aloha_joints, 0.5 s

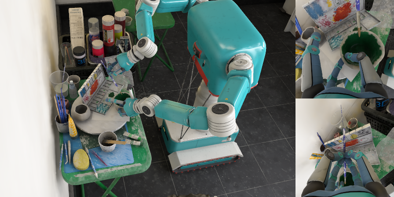R joints 115 13 -84 73 58 -87 -84, 599 62 193, 73 -15 -67, -66 9 -75, 2, tips 0 -7 122, 8 0 122, 0 8 122, -8 0 122. L joints 90 75 -92 108 -89 19 -60, 575 199 90, 48 -58 -65, -49 -80 35, 4, tips 0 10 122, 76 0 122, 0 -7 121, -76 0 122. Torso joints 217. Camera 725 1055 1123, -20 -64 -74, -97 24 7
[1.570, 1.309, -1.608, 1.887, -1.561, 0.332, -1.050, 0.03, 0.000, 0.010, 0.122, 0.076, 0.000, 0.122, 0.000, -0.007, 0.121, -0.076, 0.000, 0.122, 2.011, 0.228, -1.474, 1.271, 1.010, -1.518, -1.467, 0.01, 0.000, -0.007, 0.122, 0.008, 0.000, 0.122, 0.000, 0.008, 0.122, -0.008, 0.000, 0.122, 0.217]

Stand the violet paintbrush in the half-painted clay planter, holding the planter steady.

[1.569, 1.308, -1.608, 1.886, -1.560, 0.332, -1.051, 0.00, 0.000, 0.004, 0.118, 0.076, 0.000, 0.122, 0.000, 0.002, 0.116, -0.076, 0.000, 0.122, 1.971, 0.124, -1.561, 1.274, 0.863, -1.442, -1.505, 0.00, 0.000, -0.002, 0.119, -0.001, 0.000, 0.117, 0.000, -0.001, 0.116, 0.002, 0.000, 0.117, 0.218]
